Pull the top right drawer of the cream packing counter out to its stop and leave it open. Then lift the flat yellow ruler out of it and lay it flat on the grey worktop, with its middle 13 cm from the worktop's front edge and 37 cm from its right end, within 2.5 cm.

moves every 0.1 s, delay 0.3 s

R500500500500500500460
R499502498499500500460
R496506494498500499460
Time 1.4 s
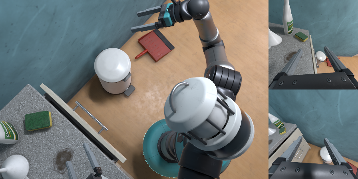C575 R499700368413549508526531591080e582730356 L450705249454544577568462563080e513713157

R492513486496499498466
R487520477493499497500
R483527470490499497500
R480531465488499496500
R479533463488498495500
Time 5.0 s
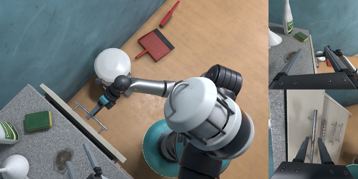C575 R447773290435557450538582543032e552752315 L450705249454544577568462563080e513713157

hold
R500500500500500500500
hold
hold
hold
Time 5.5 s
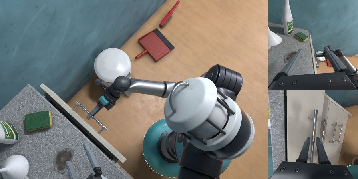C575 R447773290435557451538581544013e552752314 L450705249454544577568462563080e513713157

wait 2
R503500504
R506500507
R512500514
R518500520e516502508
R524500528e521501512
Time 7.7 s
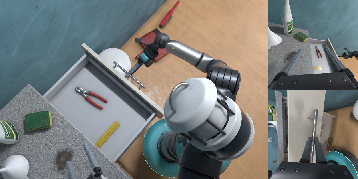C575 R493773343434556449537582543012e590742337 L450705249454544577568462563080e513713157

R524501531
R519501526
R512501518
R507501512
R502501507
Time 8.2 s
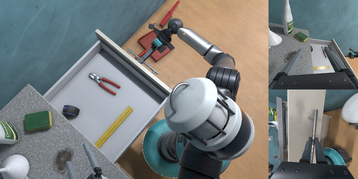C575 R507773359434556449537582543012e595738342 L450705249454544577568462563080e513713157

R500501505
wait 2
R500501505
R502501507
R503501509
R504501509
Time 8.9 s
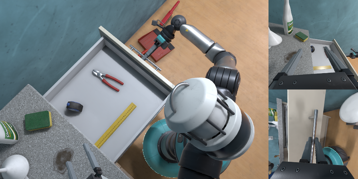C575 R509773361435556449537582543012e595737342 L450705249454544577568462563080e513713157

R503501509
R503501508
R503501509
R504501509
R503501509
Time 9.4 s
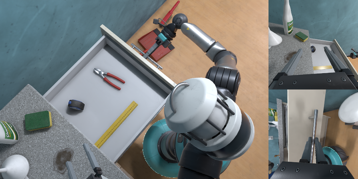C575 R511773363435556449537582543012e596736343 L450705249454544577568462563080e513713157

R503501508
R504501509
R506501511
R500501502500500500500
R499501502501501500500
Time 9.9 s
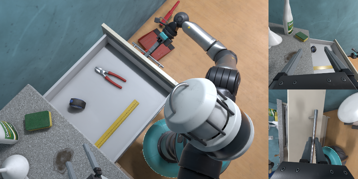C575 R513773364435556449537582543012e596736344 L450705249454544577568462563080e513713157

hold
hold
hold
hold
R500500500500500500500
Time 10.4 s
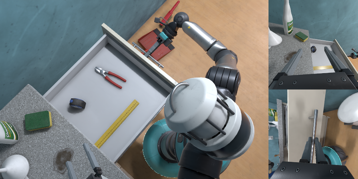C575 R513773364435556449537582543012e596736344 L450705249454544577568462563080e513713157

hold
hold
hold
R500500500500500500518
hold
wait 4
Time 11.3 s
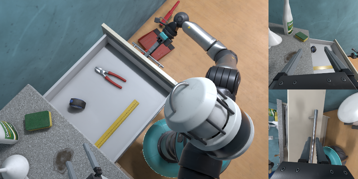C575 R513773364435556449537582543025e596736344 L450705249454544577568462563080e513713157

R500500501
R502498504501501500500
R505495507501501499500
R511490510
R514488512
R512490509
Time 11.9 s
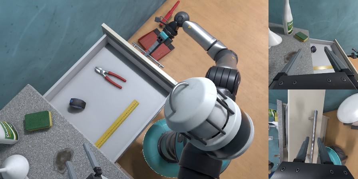C575 R514772366434557450538582544030e597735344 L450705249454544577568462563080e513713157

R508493505
R504496503
R501499501
hold
hold
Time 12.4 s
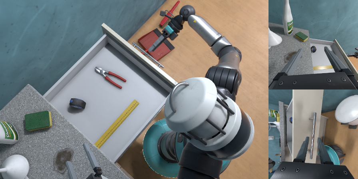C575 R519768370435557450538582544030e599732346 L450705249454544577568462563080e513713157

L500499500
R500495500e500497499 L500495500e500495500
R500488500e500489499 L500488500e500488500
R500480500e500482499 L500481500e500481500
R500475500e501478500 L500475500e498476500
R500474500e502478500 L500474500e498476499
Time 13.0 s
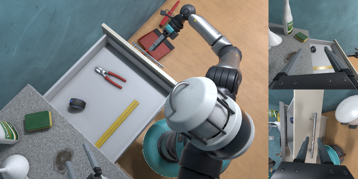C575 R519765370435557450538582543030e599730346 L450702249454544577568462563080e513711157

R500478500e501479500 L500478500e499479500
R500481500e500480500 L500481500e501481500
R500482500e500480499 L500481500e501481500
R500480500e500480499 L500480500e500480500
R500480500e500480500 L500480500e500480500
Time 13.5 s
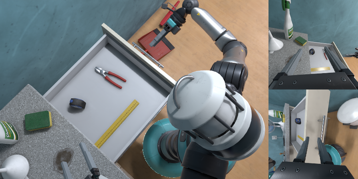C575 R519752370435557450538582544030e599718346 L450689249454544577568462563080e512698157

R499482500e500481499 L500483500e501482500
R500488500e499483499 L500488500e503486501
hold
R500500500
hold
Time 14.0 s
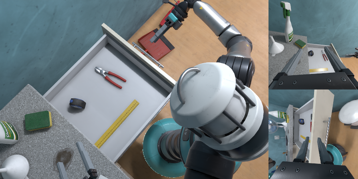C575 R519743370435557450538582544030e599708346 L450680249454544577568462563080e513688157

hold
hold
R498498496501499501522
R495497491503497502500
R491496482505495504500
R488496475507492506500
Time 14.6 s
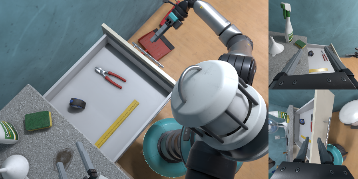C575 R519743370435557450538582544030e599707346 L450680249454544577568462563080e513688157

R484495468509490507500
R482495464510488508500
R481496462510488508500
R481497462510488508500
R481498463510488509500e494510489
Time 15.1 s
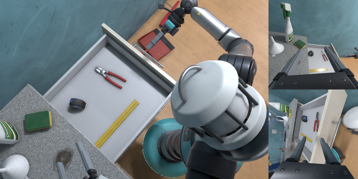C575 R512740357436557448523578558052e600710341 L450680249454544577568462563080e513688157

R481500463511488509500
R481501462511488508500
R481503462510488508500
R481504462510488509500
R482505463510488509500
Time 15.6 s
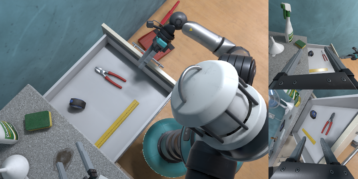C575 R502740336439558445496566575052e597715336 L450680249454544577568462563080e513688157

R482506463510488508500e486510492
R482507464510488508500e484510491
R483508466511488509500e484509493
R485508468511488508500e485508494
R486508472510488508500
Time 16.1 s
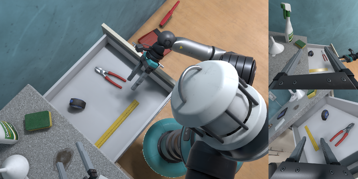C575 R492743315443559443468548582052e590720332 L450680249454544577568462563080e513688157

R487509475509489508500
R488511476508491506500
R488513475507492505500
R487521473508491506500
R486528473509489508500
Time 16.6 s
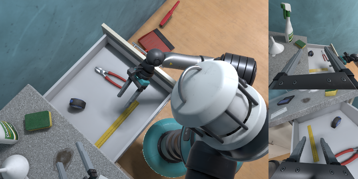C575 R485747299446561442444526579052e583724329 L450680249454544577568462563080e513688157

R488532476509489508500
R491533481509490507500
R494533488507493505500e493503490
R497531493503496503500e496503491
R499524497
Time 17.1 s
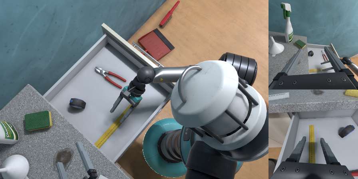C575 R478761285449564442428506570052e575727324 L450680249454544577568462563080e513688157

R500516500
R500507500
R500502500
hold
hold
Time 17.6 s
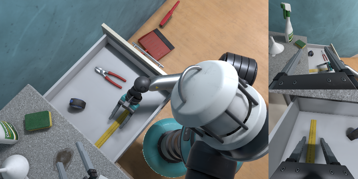C575 R477774283449564442425500566052e574727321 L450680249454544577568462563080e513688157

hold
R501502500
R502504499
R503505498
R502505498
R501506499500500499500
R501506500
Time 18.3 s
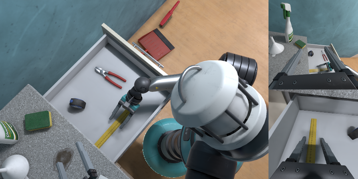C575 R477775282449564442425500566052e574728321 L450680249454544577568462563080e513688157

R501506500
R500505500
R500505499
R500500500
hold
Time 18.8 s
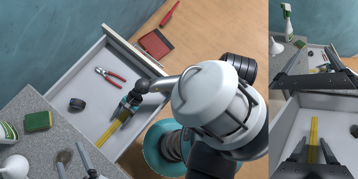C575 R478779282450565442425500566052e574728321 L450680249454544577568462563080e513688157

hold
hold
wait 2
R500500500500500500460
R500500500500500500460
R500500500500500500460
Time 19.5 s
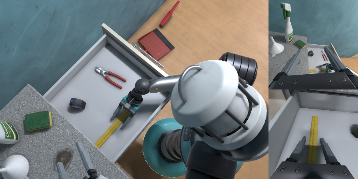C575 R478779282450565442425500566052e574728321 L450680249454544577568462563080e513688157

R500500500500500500463
hold
hold
hold
hold
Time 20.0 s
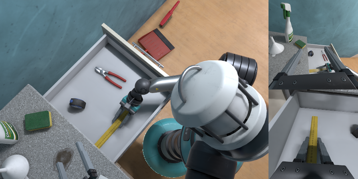C575 R478779282450565442425500566030e574728321 L450680249454544577568462563080e513688157

R501496501 L499496498
R503490504 L498491495
R507480508 L497485492
R510471511 L497481490
R511462513 L496478489
R511455512 L496479490
R508451509e506494513 L497483492
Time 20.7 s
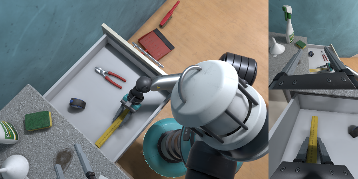C575 R480772285450565443425500566030e578726324 L449675246454544577568462563080e512685156

R504450505e498496511 L498489494
R500450501e490497511 L499494497
R497451497e482499510 L499498499
R491457490e472502504
R483465483e463504497
